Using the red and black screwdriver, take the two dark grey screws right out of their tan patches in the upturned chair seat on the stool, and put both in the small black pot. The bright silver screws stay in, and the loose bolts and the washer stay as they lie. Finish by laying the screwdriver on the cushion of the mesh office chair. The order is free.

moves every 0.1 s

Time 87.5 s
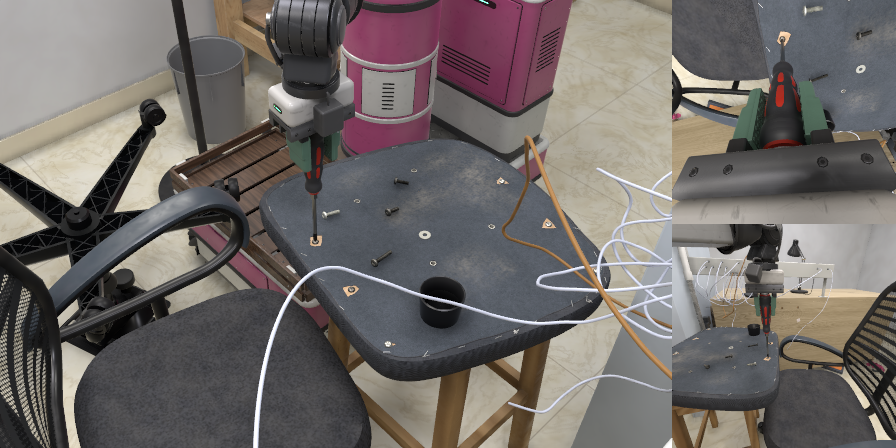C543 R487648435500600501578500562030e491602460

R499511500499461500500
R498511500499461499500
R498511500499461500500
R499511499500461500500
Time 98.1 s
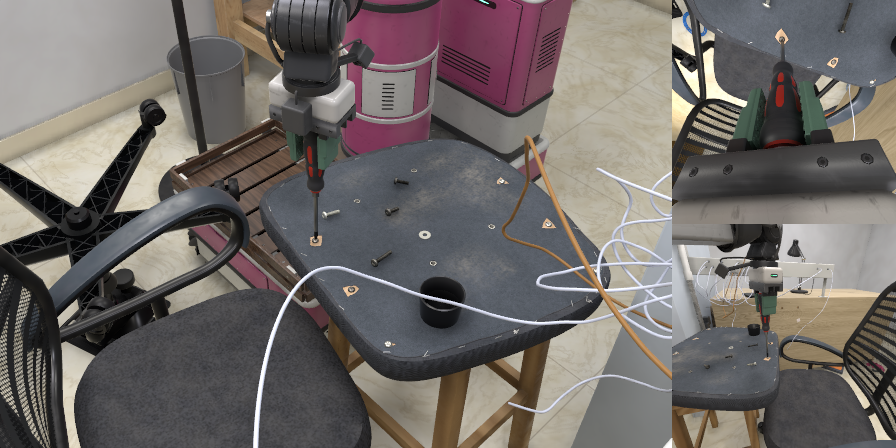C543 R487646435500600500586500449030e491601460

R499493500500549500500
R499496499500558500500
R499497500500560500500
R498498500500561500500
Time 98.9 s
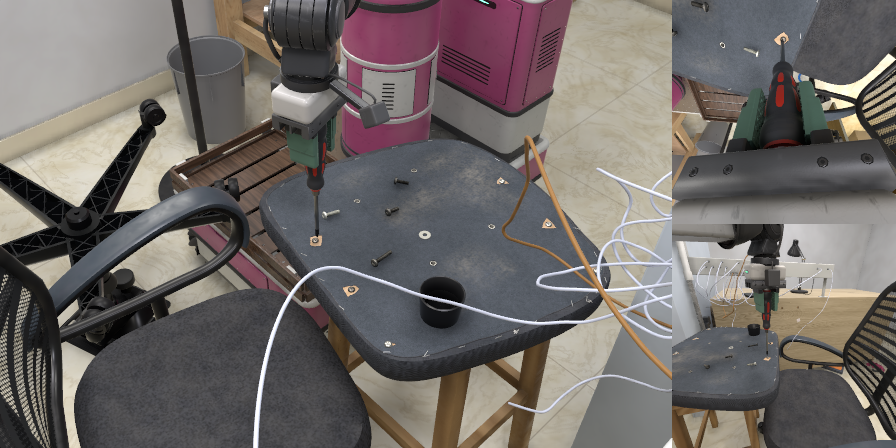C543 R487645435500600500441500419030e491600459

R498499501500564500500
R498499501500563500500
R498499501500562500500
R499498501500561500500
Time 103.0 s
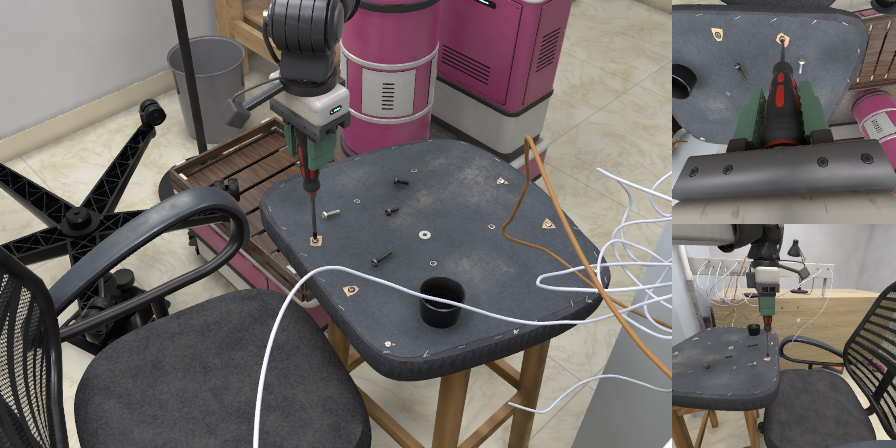C543 R486647436500600501425499566030e491601460

R500506498499437499500
R500506498499437499500
R501506498499437499500
R501506499499437499500
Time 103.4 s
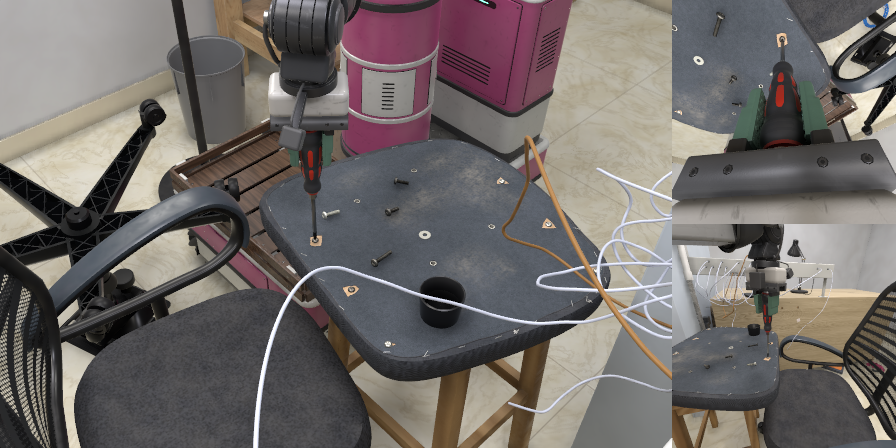C543 R486647435499600501401499487030e491601459

R501506499499437498500
R501506499500436498500
R501506499500435498500
R502506500500434498500
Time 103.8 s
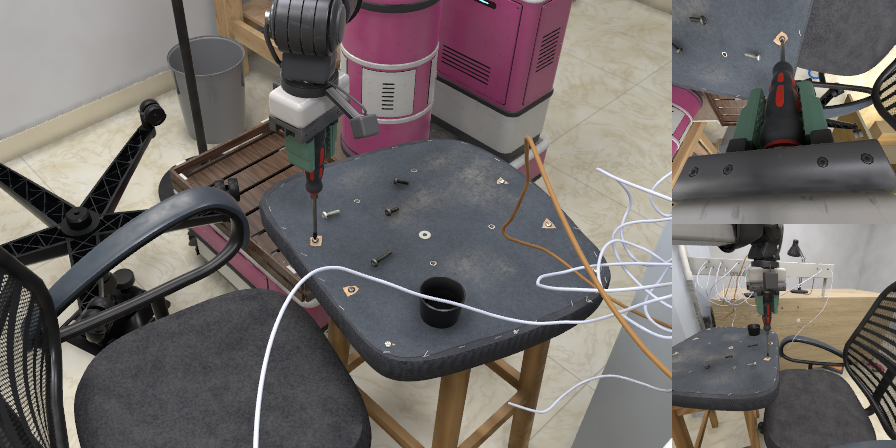C543 R487647435499600500447500415030e491601459

R501506501500435498500
R502506501500436499500
R501506501500437499500
R501506501501437499500
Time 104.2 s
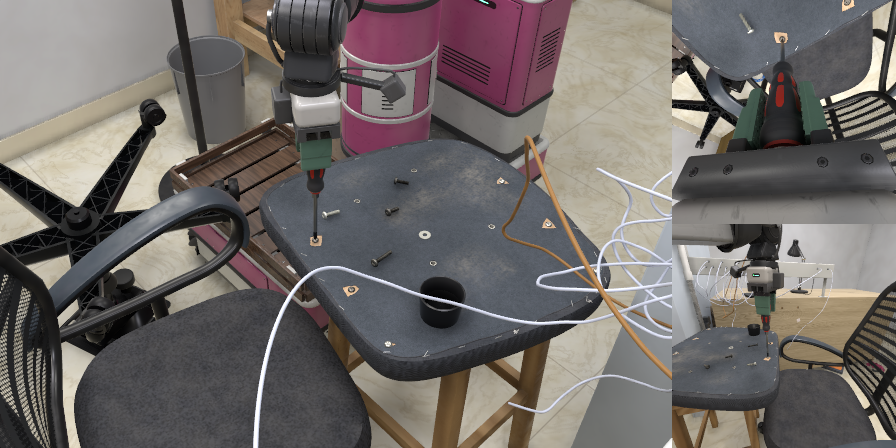C543 R487647435499600500530500405030e492601460

R500506501501437499500
R500506502501437499500
R500505502500441499500
R500500501500467499500
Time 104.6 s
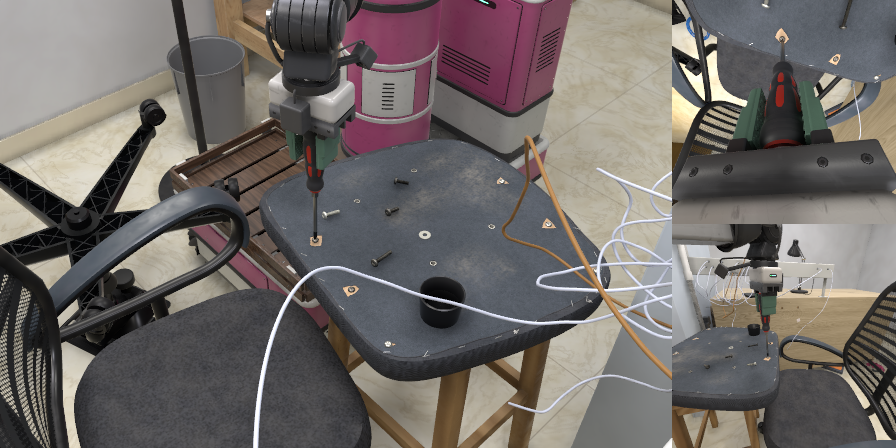C543 R487646435500600499590500456030e491601460

R500495500501499499500
R500493500500530500500
R499493500500549500500
R499496500500558500500
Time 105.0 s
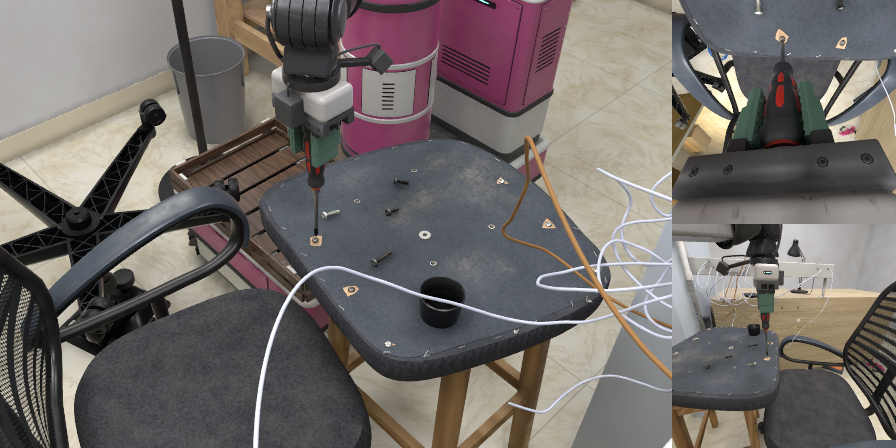C543 R487645435500600500561500421030e491600460

R498497499500560500500
R499498500500561500500
R499498500500561500500
R499498500500562500500
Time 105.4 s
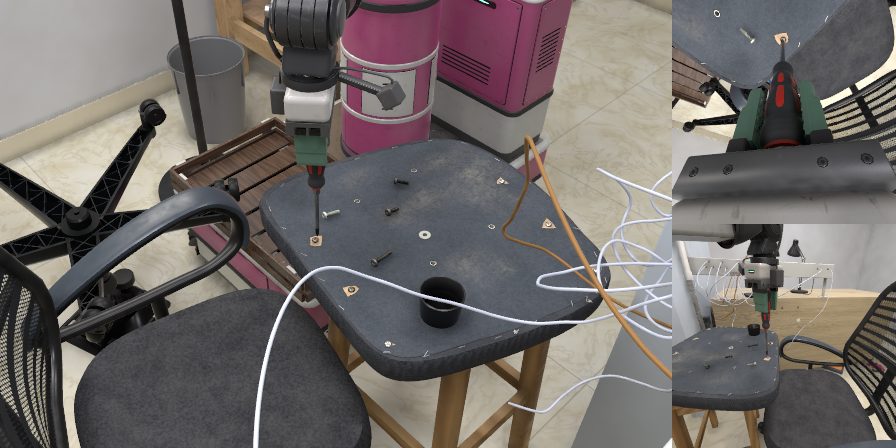C543 R487645435500600500481500402030e491599459

R498498500500563500500
R498498501500564500500
R498499501500564500500
R498499501500563500500
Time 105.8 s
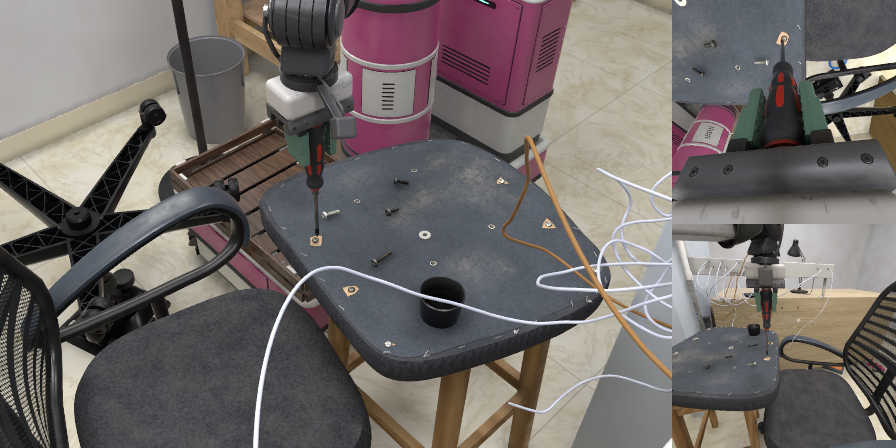C543 R487645435500600500412500453030e491599459

R499499501500562500500
R499498501500561500500
R499498501500561500500
R499498501500561500500
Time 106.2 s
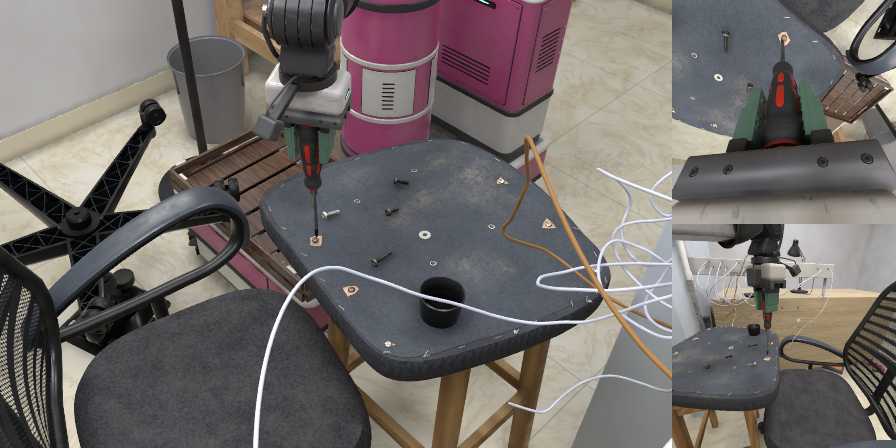C543 R487645435500600500406500535030e491599459

R499498502500561500500
R500498502500561500500
R500499501499561500500
R500499501499561500500
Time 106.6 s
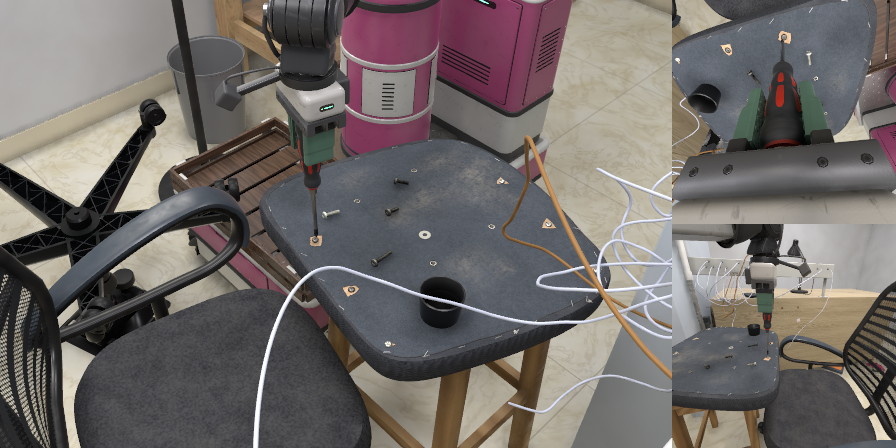C543 R487645435500600500465500594030e491599460

R499499501500561500500
R500498501500561500500
R500498500500561500500
R500498500500561500500
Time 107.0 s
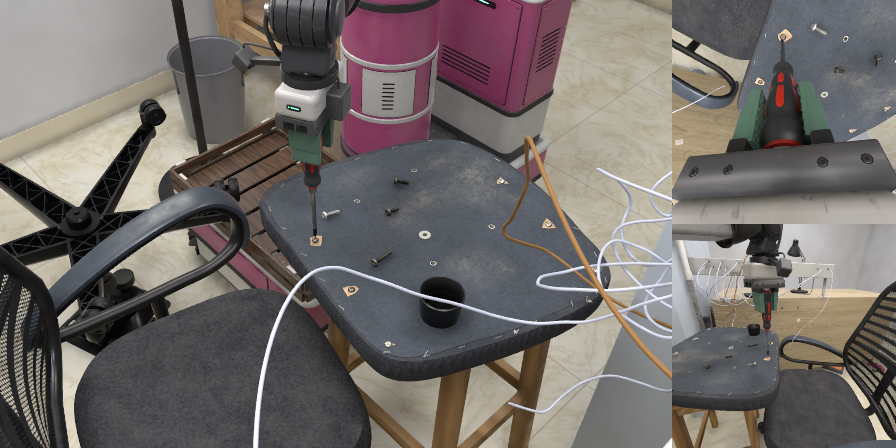C543 R487645435500600500547500588030e491599460

R500499500500561500500
R500499500500561500500
R500498500500561500500
R500498500500560500500
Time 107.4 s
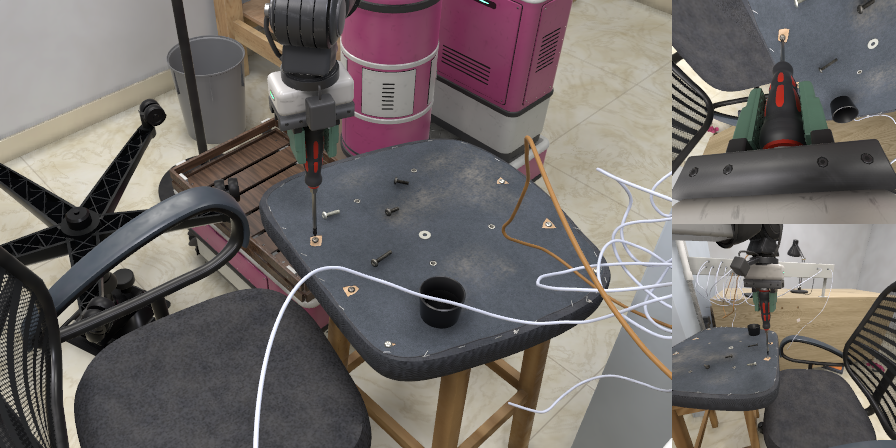C543 R487645435500600500597500523030e491599460

R500498500500542500500
R500499500500519500500
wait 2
R499498501500500500500
R499499501
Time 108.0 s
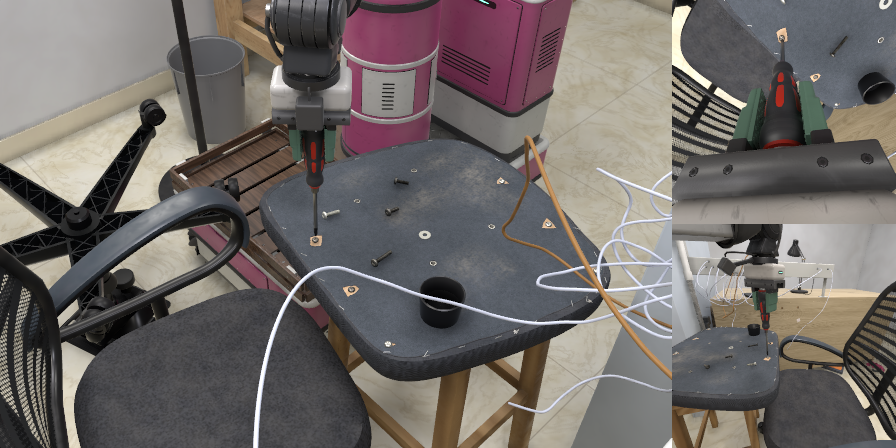C543 R487645435500600500600500496030e491599460

R498500501
R498502500
R499503500
R499505500500497500500
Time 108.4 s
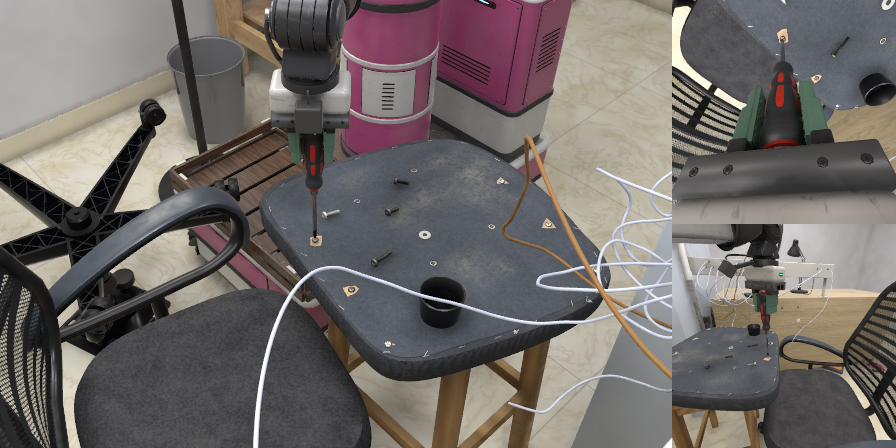C543 R487646435500600500600500496030e491600460

R499506501500489500500
R499505501500476500500
R499506501500458500500
R498506501500445500500
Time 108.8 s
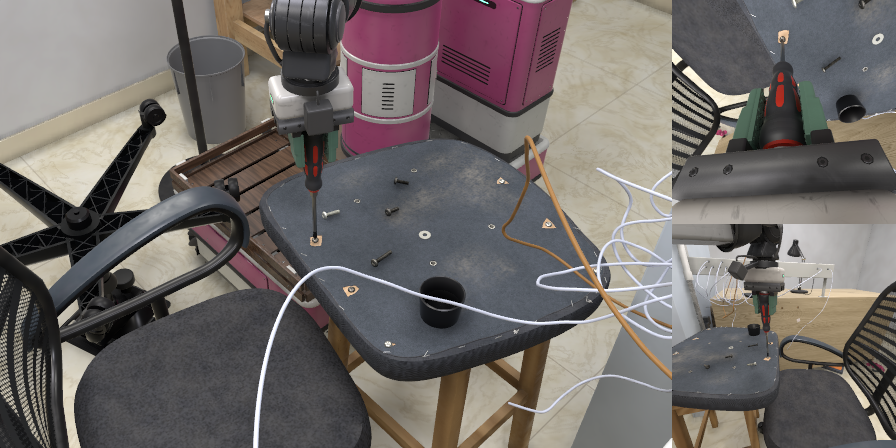C543 R487646435500600500593500536030e491601460

R498506501500439500500
R498506500500438500500
R498506500500437500500
R498506500499437500500
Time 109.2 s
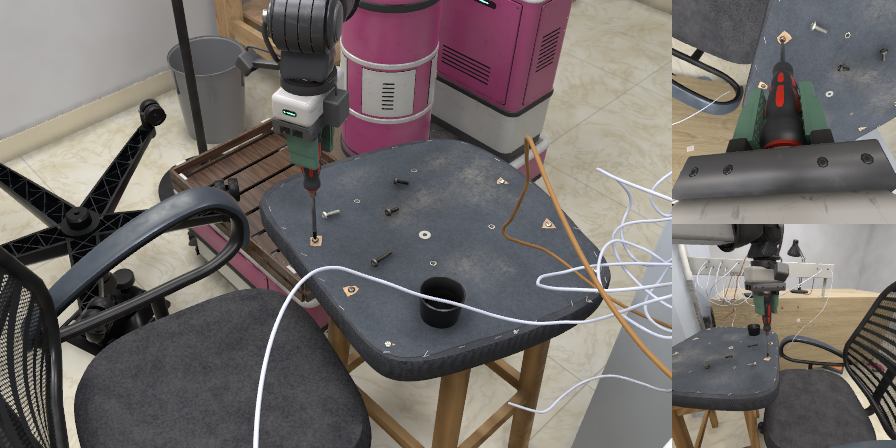C543 R487646436501600501535499594030e491601460

R498506500499437500500
R499506499499437500500
R499506499499437500500
R499506499499438500500
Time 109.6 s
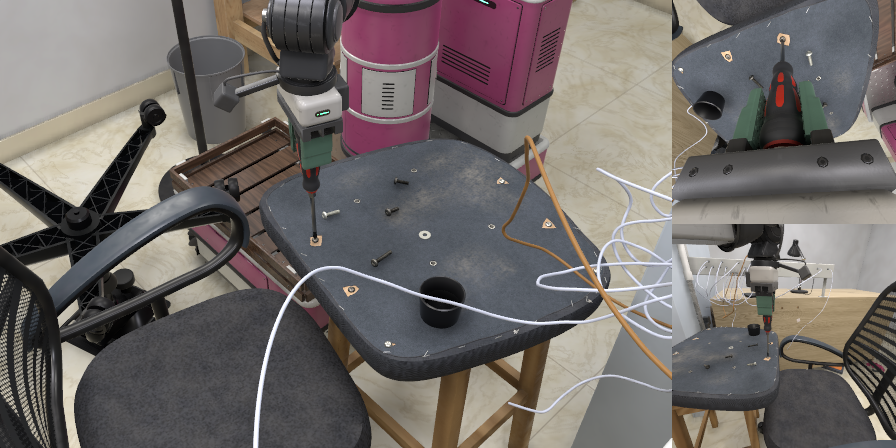C543 R486646436500600501452500588030e490601460

R499506498499438500500
R499506498499437500500
R500506498499437500500
R500506498499437499500
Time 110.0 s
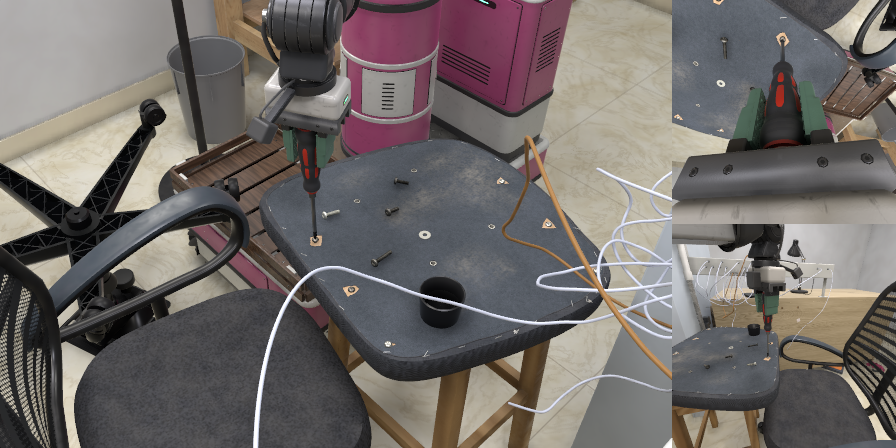C543 R486646435500600501405499533030e490601460

R500506498499437499500
R500506499499437499500
R501506499499437499500
R501506499499436499500
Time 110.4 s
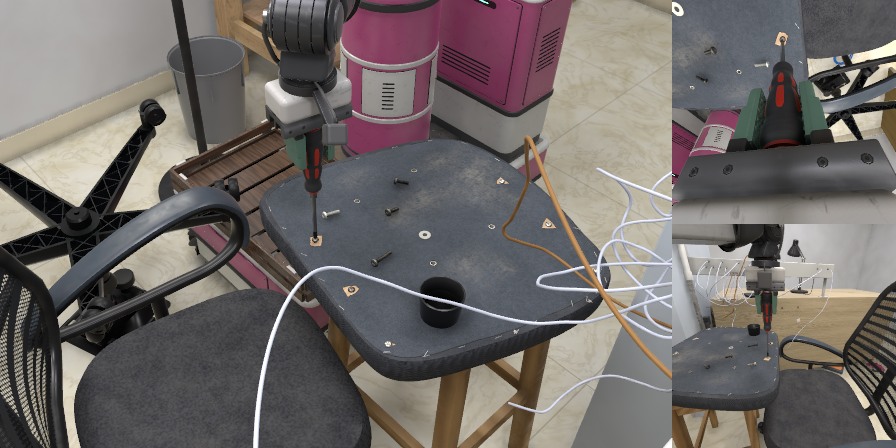C543 R486646435499600500419500441030e491601459

R501506499500435499500
R501506500500434499500
R501506500500435499500
R501506501500436499500
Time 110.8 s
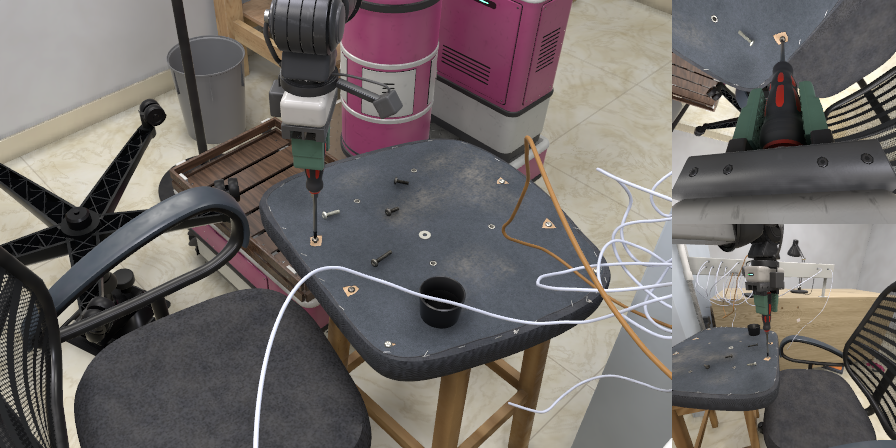C543 R487646435499600500494500400030e491601459

R501506501500437499500
R500506501500437499500
R500506501500437499500
R500506502500437499500
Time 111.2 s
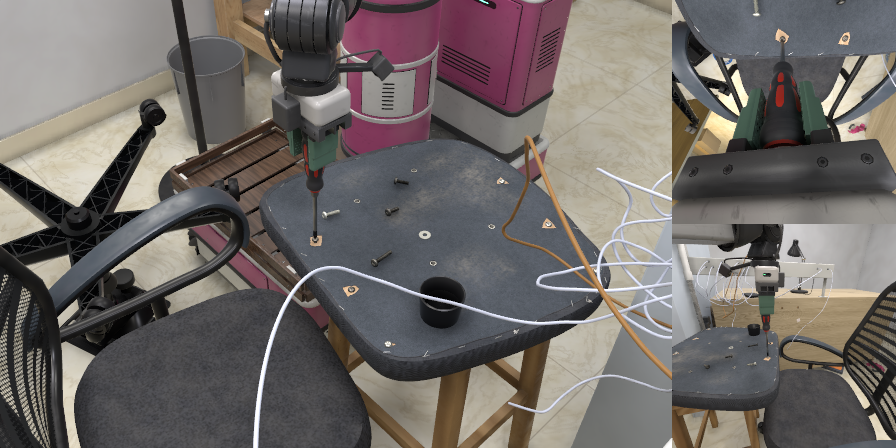C543 R487646435500600500572500430030e491601459

R500504502500447500500
R500499501500476500500
R499494500500509500500
R499492500500537500500
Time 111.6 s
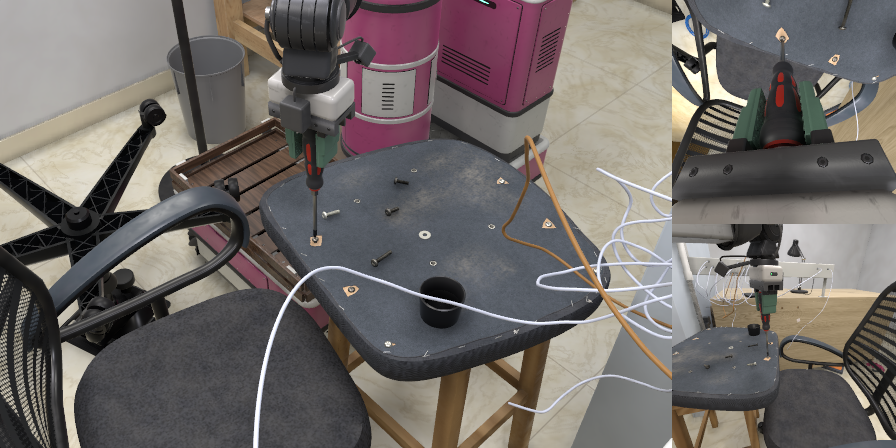C543 R487645435500600500584500445030e491600460

R499494500500553500500
R499497500500559500500
R499498500500561500500
R499498500500561500500
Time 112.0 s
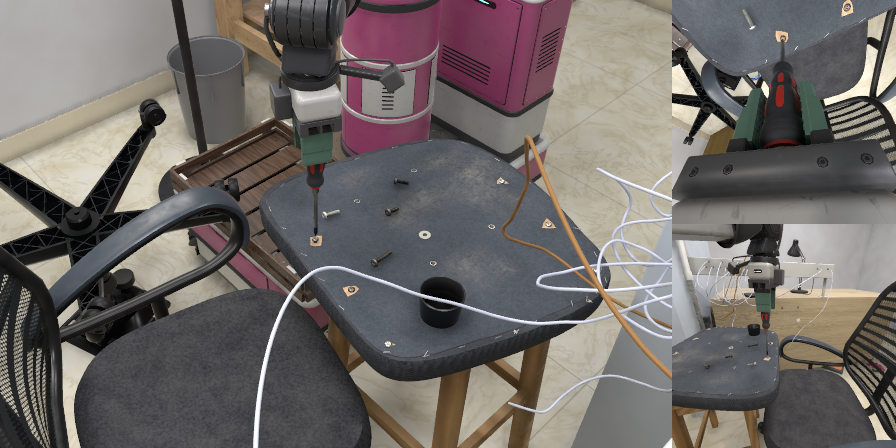C543 R487645435500600500517500401030e491599460

R499498500500561500500
R498498500500562500500
R498498500500563500500
R498498500500564500500
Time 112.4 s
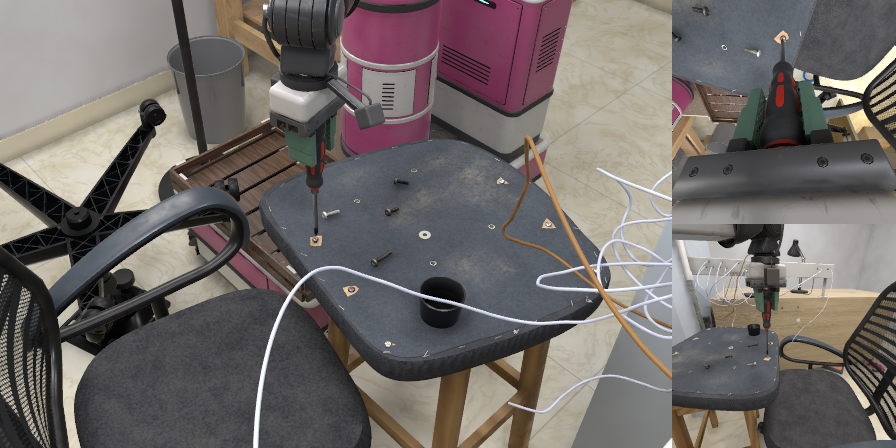C543 R487644435500600500436500423030e491599459

R499498501500564500500
R499498501499563500500
R499499501499562500500
R498499501500561500500
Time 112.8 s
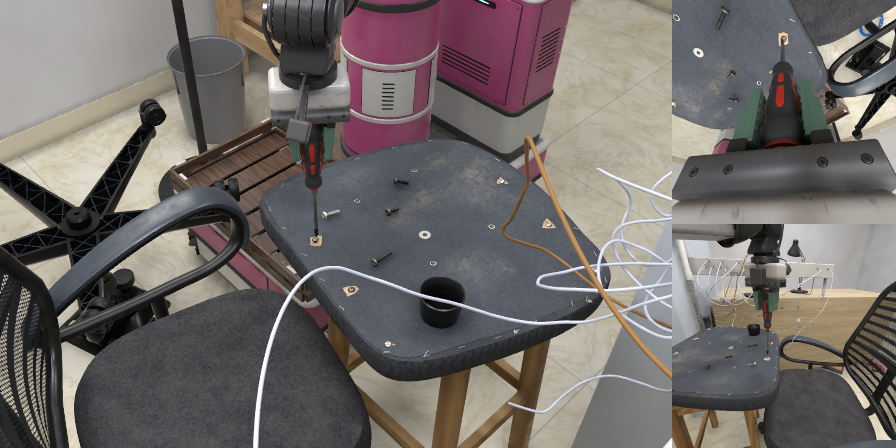C543 R487644435500600500400500500030e491599460

R499499501500561500500
R499498501500561500500
R499498501500561500500
R499498501500561500500
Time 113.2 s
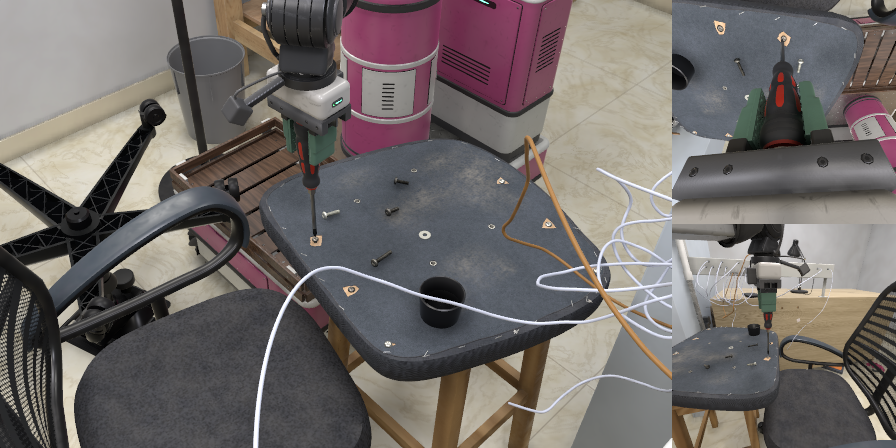C543 R486644435500600500434500575030e490599460

R500499501500561500500
R500499502499561500500
R500498501499561500500
R500498501500561500500
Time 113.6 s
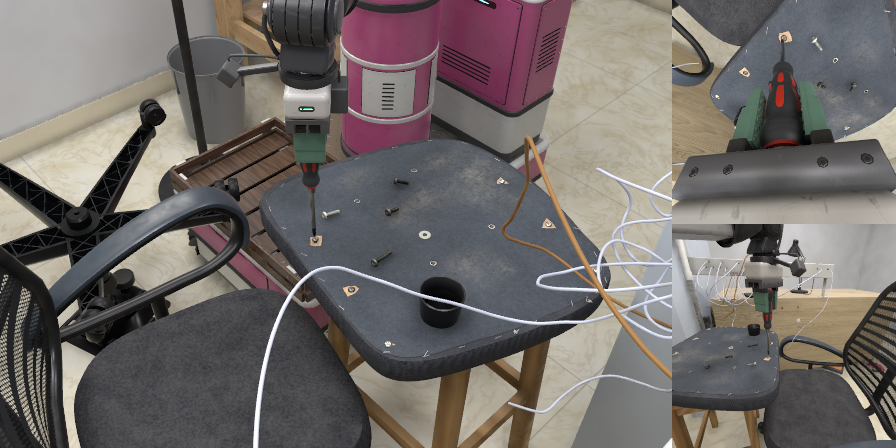C543 R487644435500600500513500599030e491599460

R500498500500561500500
R500499501500561500500
R500498500500561500500
R500498500500561500500
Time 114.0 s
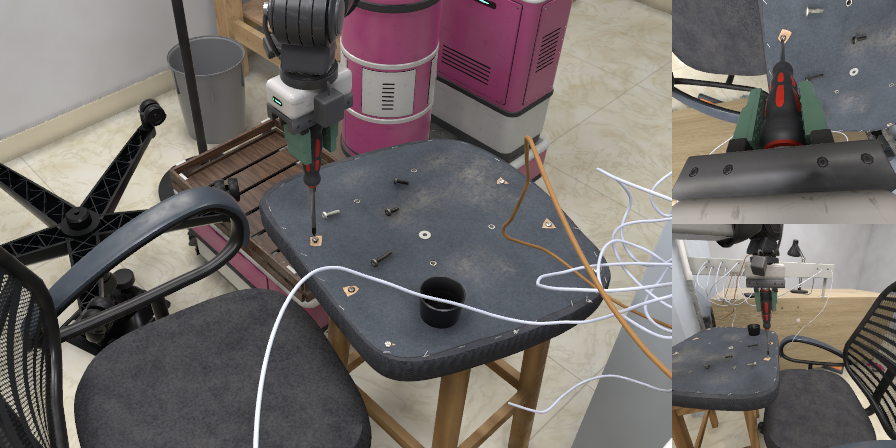C543 R487644435500600500583500556030e491599460

R500498500500561500500
R500499500500556500500
R500499500500535500500
R500499500500514500500
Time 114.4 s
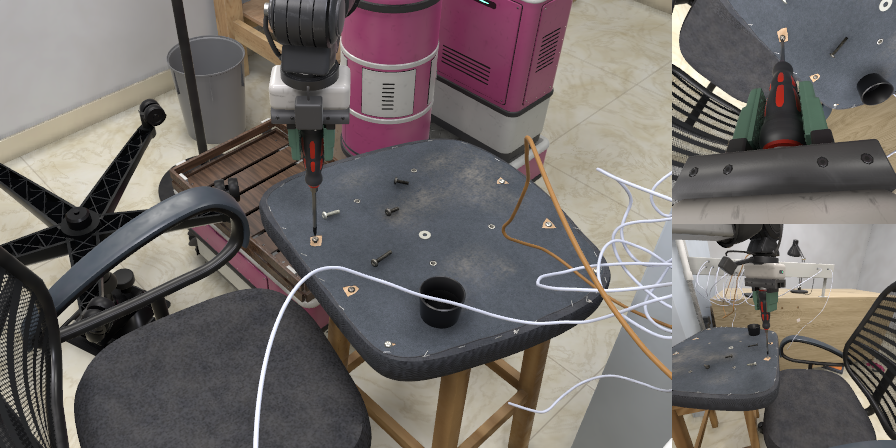C543 R487644435500600500600500498030e491599460

hold
hold
R499499501
R499501500
R499503500
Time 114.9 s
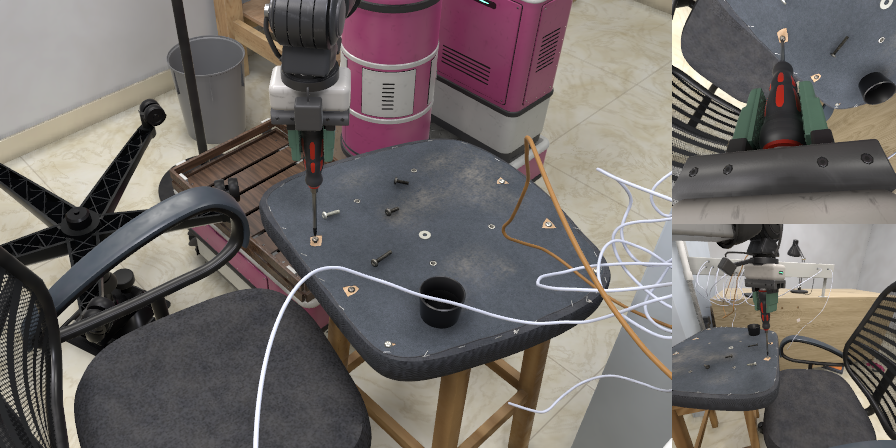C543 R487645435500600500600500495030e491599460

R499505500500499500500
R499506501499491500500
R499506501499480500500
R499506501500463500500
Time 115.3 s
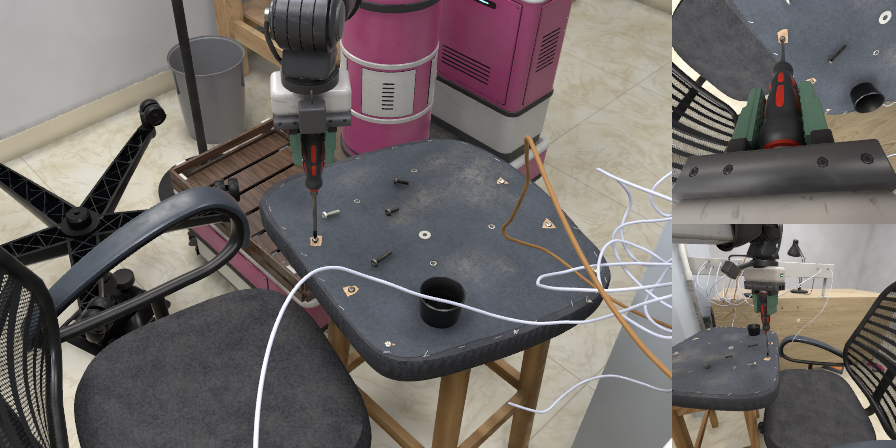C543 R487646435500600500599500513030e491601460

R498506500500449500500
R498506500500440500500
R498506500500438500500
R498506500499437501500
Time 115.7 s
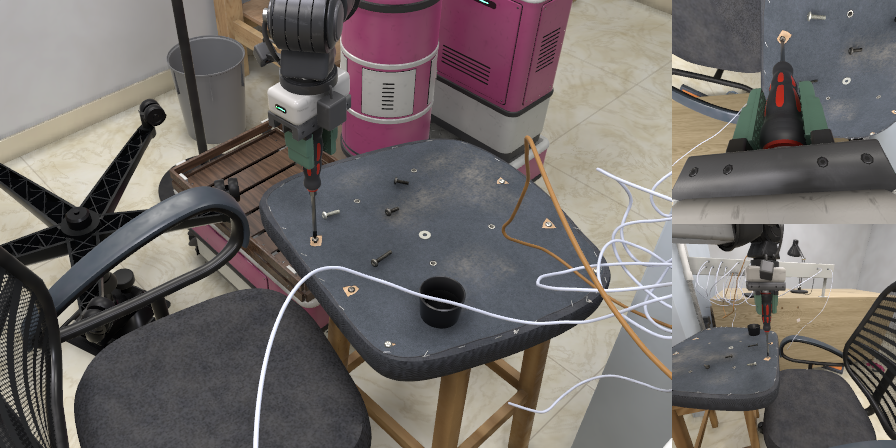C543 R487646435501600501560499580030e491601460

R498506500499437500500
R498506500499437500500
R498506499499437500500
R499506499499437500500
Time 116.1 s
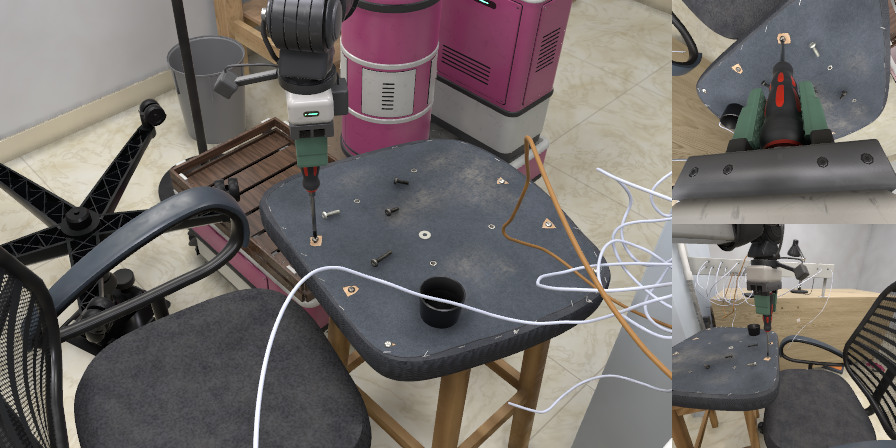C543 R486646436501600501478500598030e490601460

R499506498499438500500
R499506498499438500500
R499506498499437500500
R499506499499437500500
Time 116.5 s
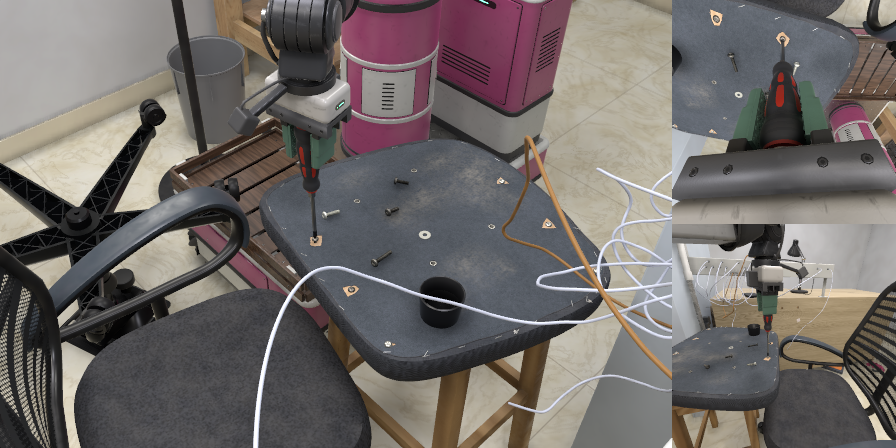C543 R486646435500600501412499548030e490601459

R500506499499437499500
R500506499499437499500
R500506498499437499500
R501506499499437499500
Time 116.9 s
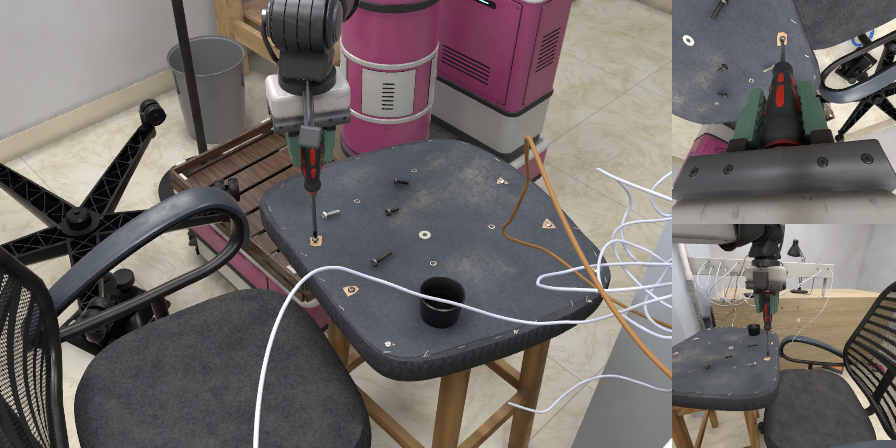C543 R486646435500600501406500466030e490601459

R501506499499436499500
R501506499499435499500
R501506499500434499500
R501506500500434499500
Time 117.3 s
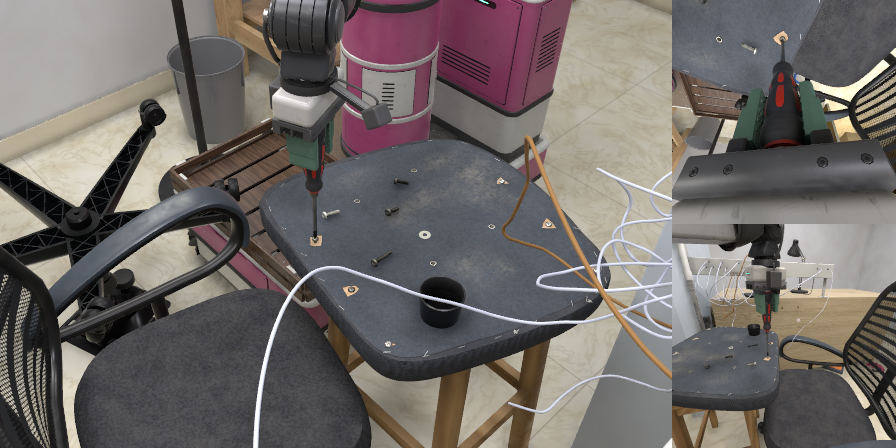C543 R487646435499600501467500406030e491600459

R501506501499436499500
R501506501499437499500
R501506501500437499500
R500506501500437499500
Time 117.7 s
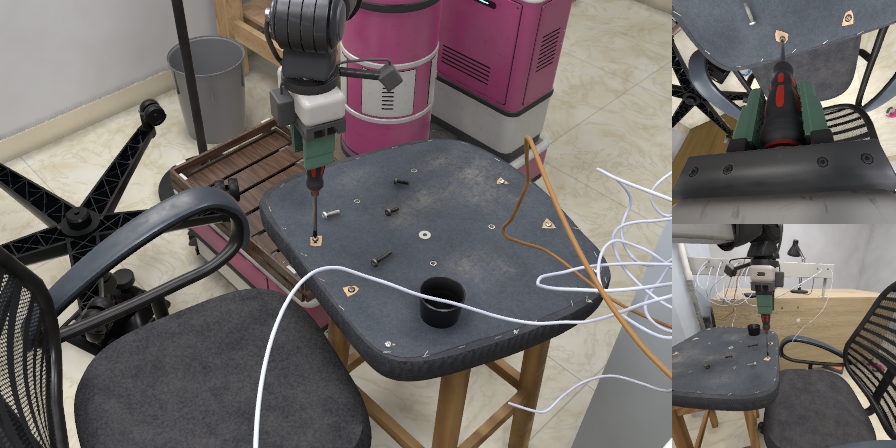C543 R487646435500600500550500413030e491600459

R500506501500437499500
R500505501500441500500
R500501501500467500500
R499495500500499500500
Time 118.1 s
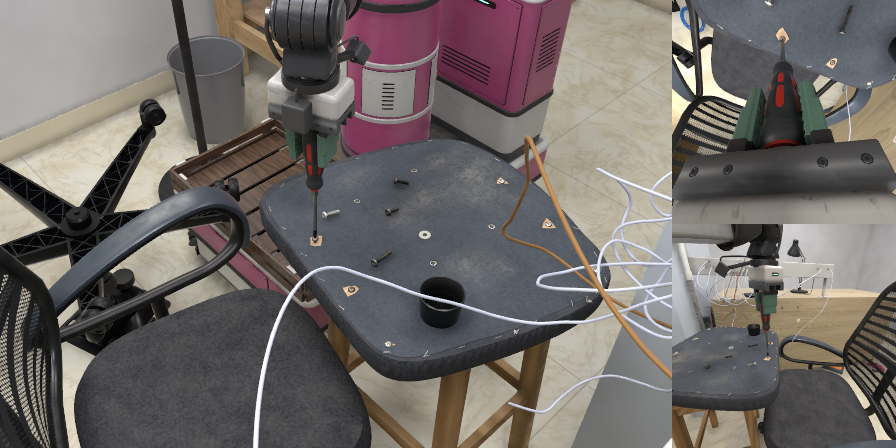C543 R487646435500600500590500456030e491600460

R499493500500530500500
R499493500500549500500
R499496500500558500500
R499497500500560500500
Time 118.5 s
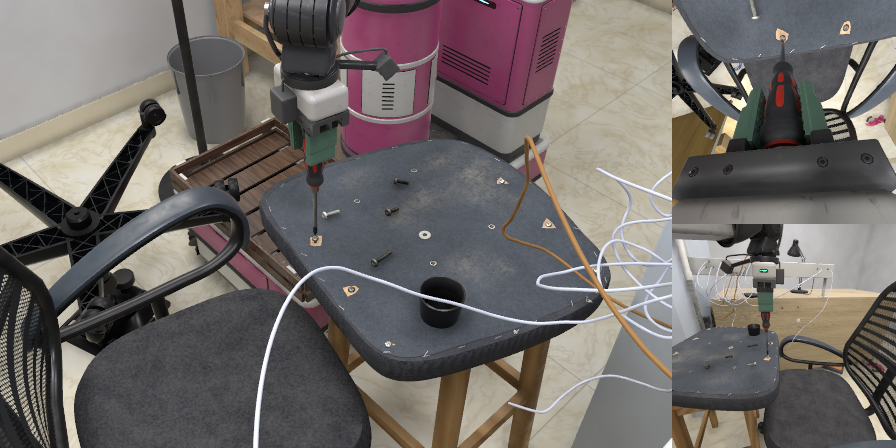C543 R487644435500600500544500410030e491599460

R499498500500561500500
R499498500500561500500
R498498500500562500500
R498498500500563500500
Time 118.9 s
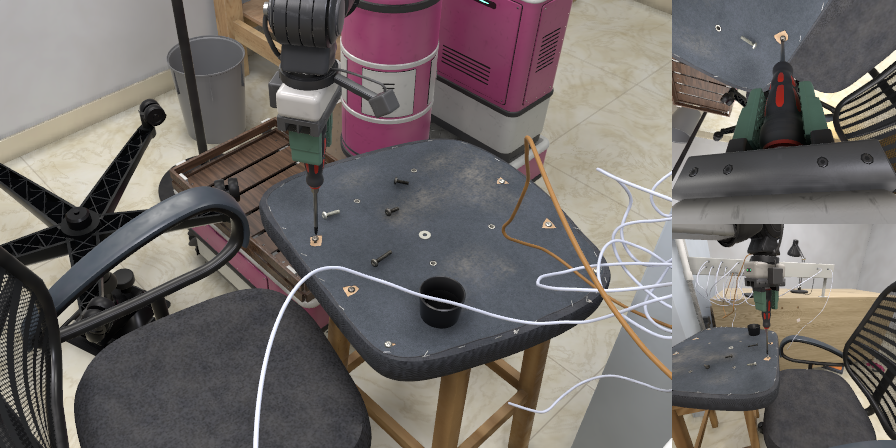C543 R487644435500600500460500408030e491599459

R498499500500564500500
R499499500500564500500
R499498501500563500500
R499498501499562500500
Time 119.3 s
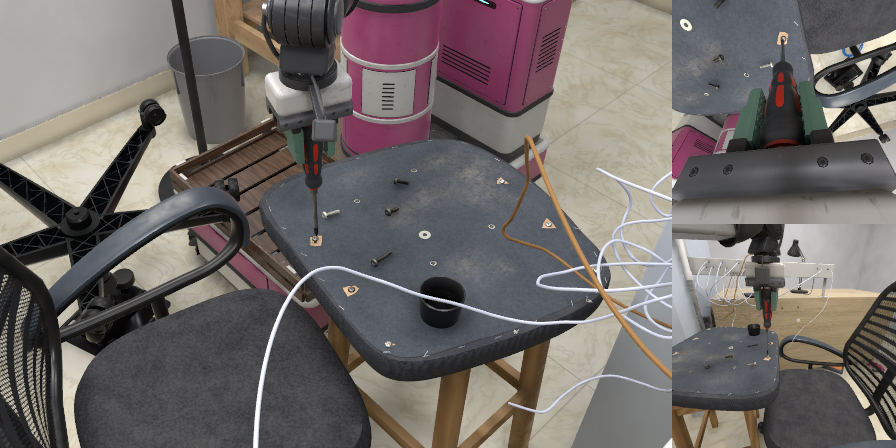C543 R487644435500600500404500472030e491599459

R498498501499561500500
R499499501500561500500
R499499501500561500500
R499499502500561500500
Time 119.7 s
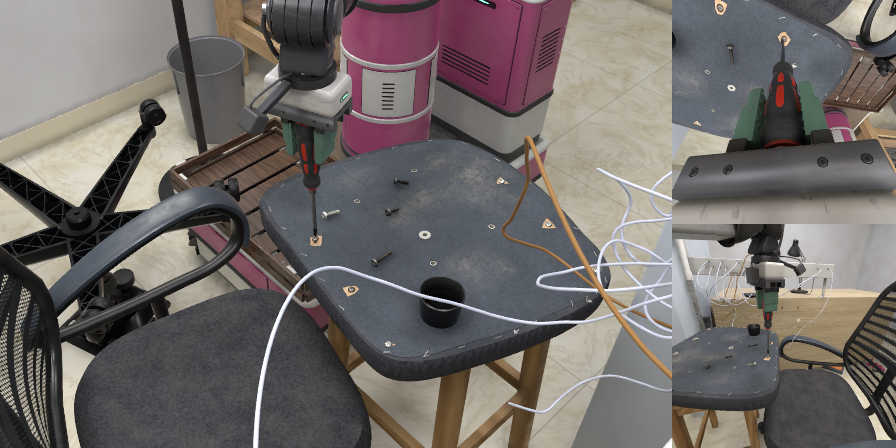C543 R486644435500600500416500554030e491599459

R499498502500561500500
R500498501500561500500
R500498501500561500500
R500499501499561500500
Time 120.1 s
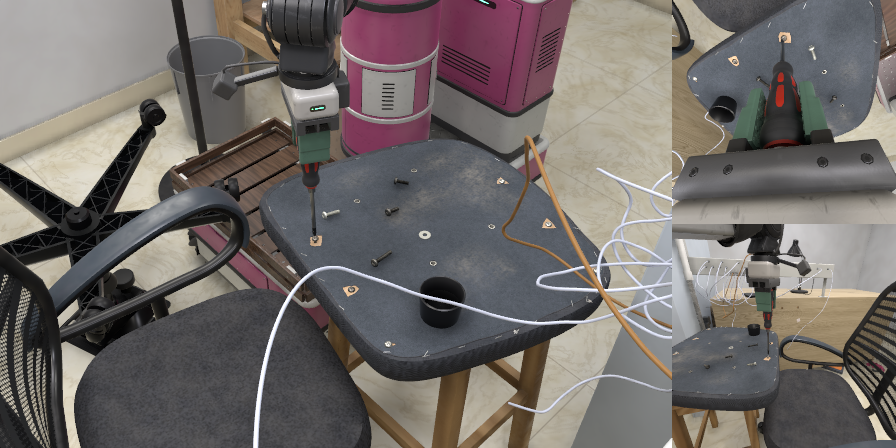C543 R486644435500600500485500599030e491599460

R500499501499561500500
R500498501500561500500
R500498500500561500500
R500498500500561500500
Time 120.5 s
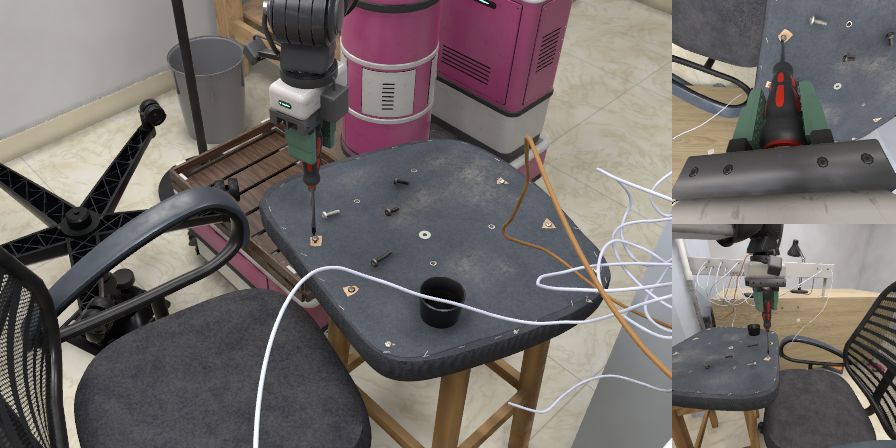C543 R487644435500600500565500576030e491599460

R500499500500561500500
R500498500500561500500
R500498500500560500500
R500498500500542500500
